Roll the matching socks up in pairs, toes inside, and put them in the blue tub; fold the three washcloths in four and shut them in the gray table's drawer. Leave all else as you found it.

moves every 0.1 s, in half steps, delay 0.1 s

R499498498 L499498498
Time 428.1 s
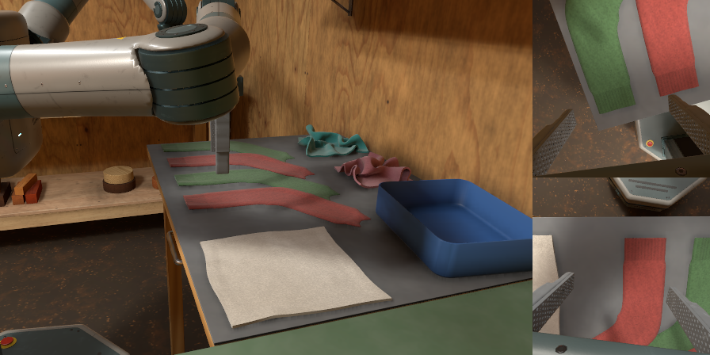C521 R478575468500600500482500598128e477519384 L436573569500600500518500402128e378468619

B500501505
B499505518
B497511535
R495498504 B495516550
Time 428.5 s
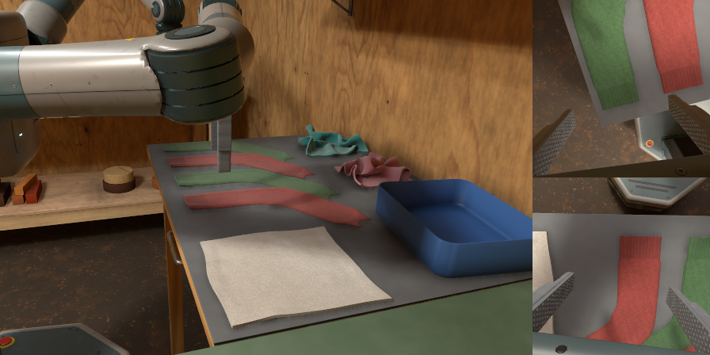C521 R477575476500600500477499597128e481519393 L431573574500600500523500403128e370468622

L494500505 B494518561
B494520567
B494520567
B494518562
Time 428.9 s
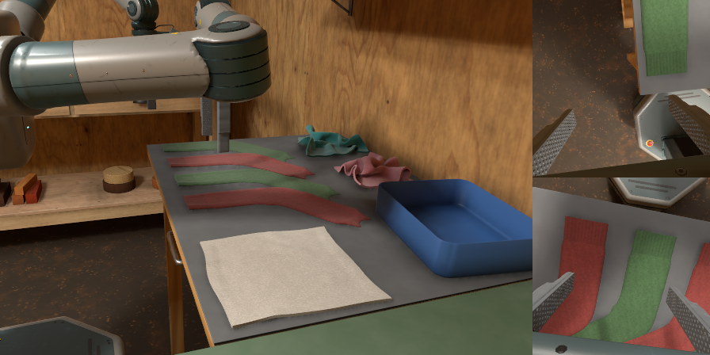C521 R469575509500600500459500591128e489519427 L406573596500600500541500409128e337468631

B495515552
B497511537
B499505519
hold
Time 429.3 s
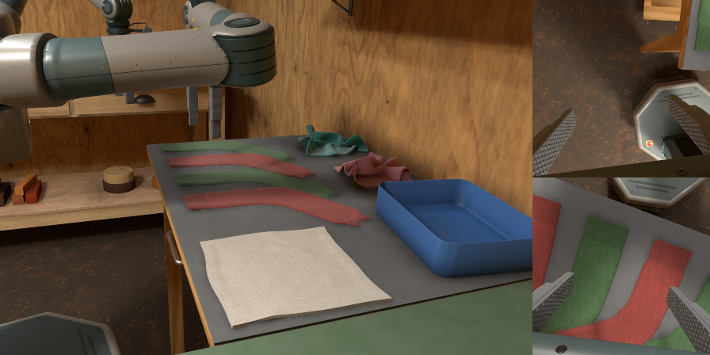C521 R462574527500600499449501586128e491519447 L389573606500600499551499414128e317468633

hold
hold
hold
hold
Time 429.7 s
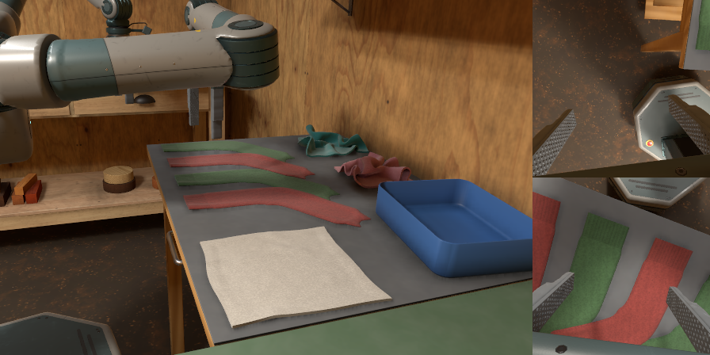C521 R463575526500600500449500586128e491519447 L389573606500600500551500414128e317468633

hold
hold
R512502488500514500496
R523504478500528500492
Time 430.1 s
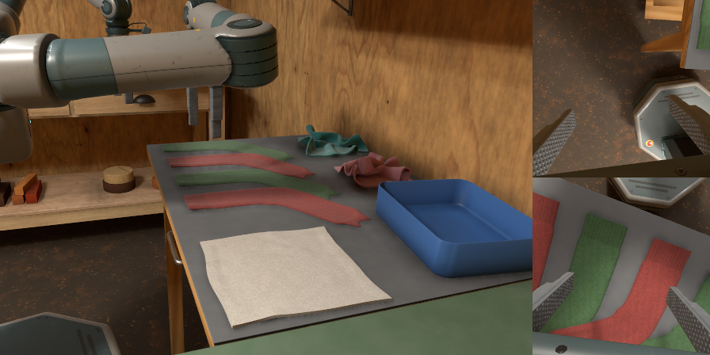C521 R463575526500600500450500587124e491519447 L389573606500600500551500414128e317468633

R535506471500540500500
R538506467500544500496
R539506466500546500500
R539506466500546500496
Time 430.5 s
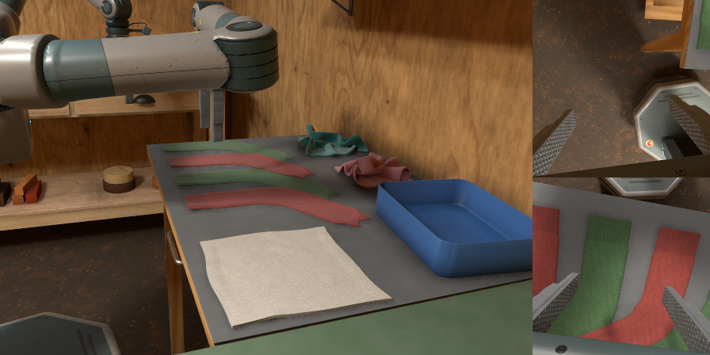C521 R469576521500600500472500596116e491520440 L389573606500600500551500414128e317468633

R539508466500544500500
R541508465500544500496
R541508465500544500500
R541508465500546500497
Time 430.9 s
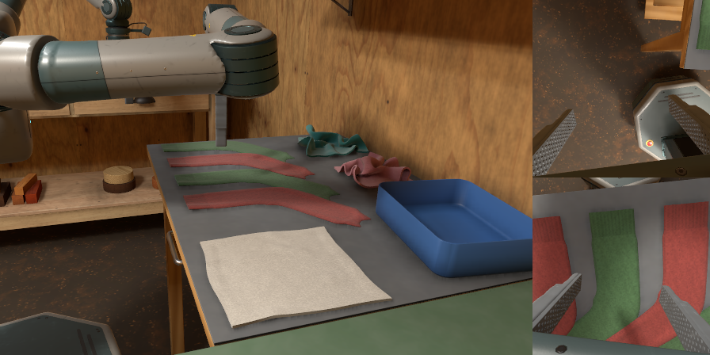C521 R476577516499600500497500600108e491522433 L389573606500600500551500414128e317468633

R541508465499546498500
R543508465499544498496
R543508465499544498500e495500460
R543508465500544500496
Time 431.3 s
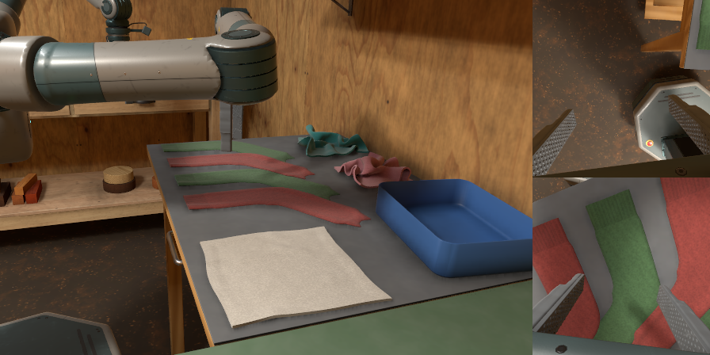C521 R483579511500600500522500597101e490523427 L389573606500600500551500414128e317468633

R543508465502544499500
R542510463500544500496
R542510463500544500500
R545510464500546500496
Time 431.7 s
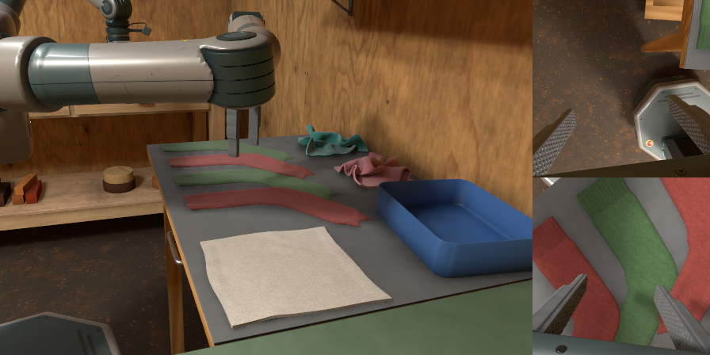C521 R490581505499600500546500589093e489523420 L389573606500600500551500414128e317468633

R545508464499546498500
R545508464499546498496
R544508462499544498500
R544510462500544500496
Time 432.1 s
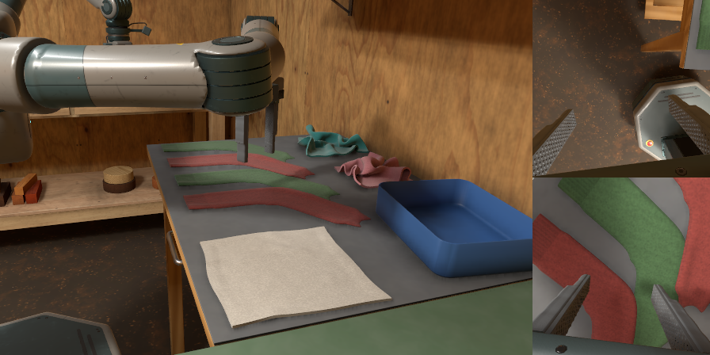C521 R498583499500600500567500574085e488524415 L389573606500600500551500414128e317468633

R546510461502544499500
R546510461502544499496
R546510461499544498500
R546510461499544498495
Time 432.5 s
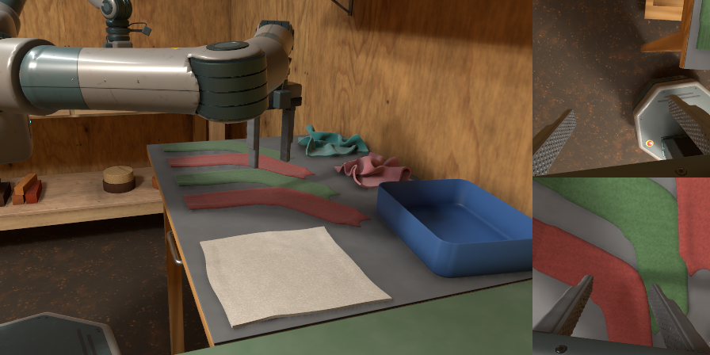C521 R505584493500600500584500555077e486526410 L389573606500600500551500414128e317468633

R546510461499546498500e494500483
R548510460500546500496
R548510460500546500500
R548512460500544500495
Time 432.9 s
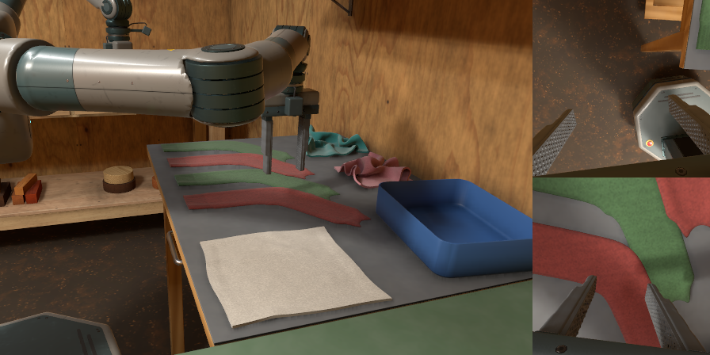C521 R513586487499600500595500531068e485526407 L389573606500600500551500414128e317468633

R549512458499544498500
R549512458499544498495
R550512457499544498500
R550512459500544500496
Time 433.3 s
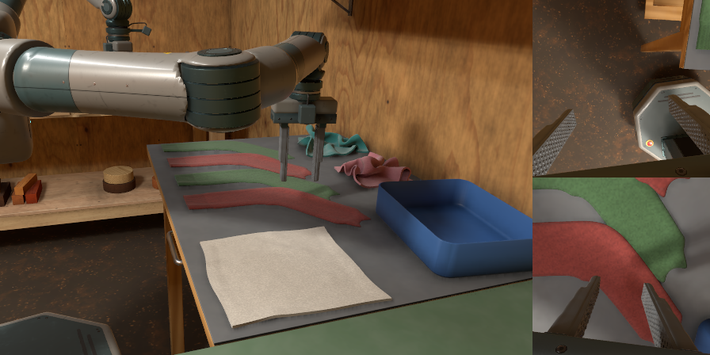C521 R521589480500600500600500507058e484527404 L389573606500600500551500414128e317468633

R550512457500544500500
R550512457502546499495
R550512457499546498500
R550512457499546498496
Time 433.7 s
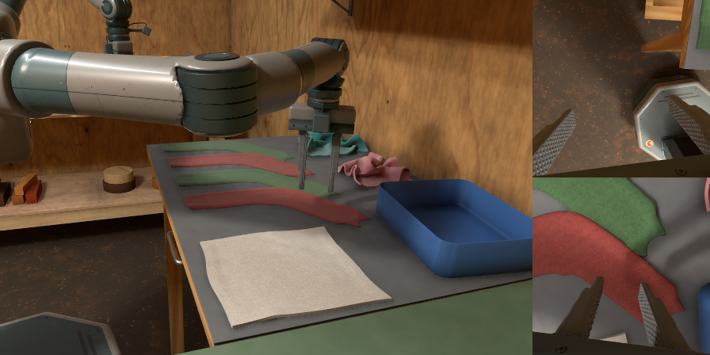C521 R530591473499600500598501481049e483529402 L389573606500600500551500414128e317468633

R552512456499544498500
R552514456499544498495
R554514455499544498500
R550512457499542498500e503502507
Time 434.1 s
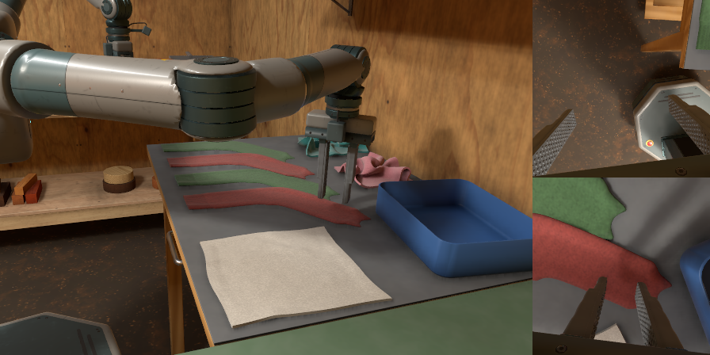C521 R539594466499600500590501457040e483530401 L389573606500600500551500414128e317468633

R536508468499530498500e503500507
Re503498505
hold
R499498498500502500500
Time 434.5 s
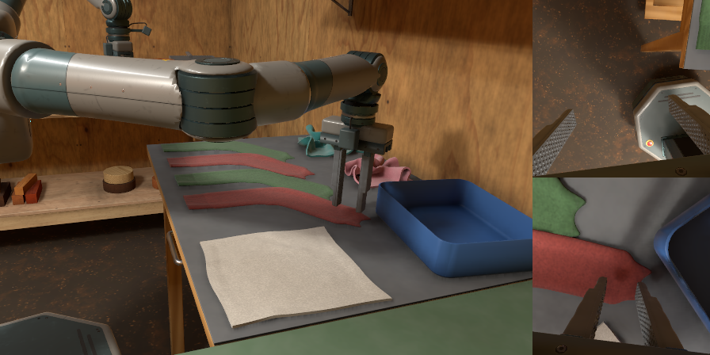C521 R544595462500600500584500445040e483530402 L389573606500600500551500414128e318468633

hold
hold
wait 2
L496498502
L495496504
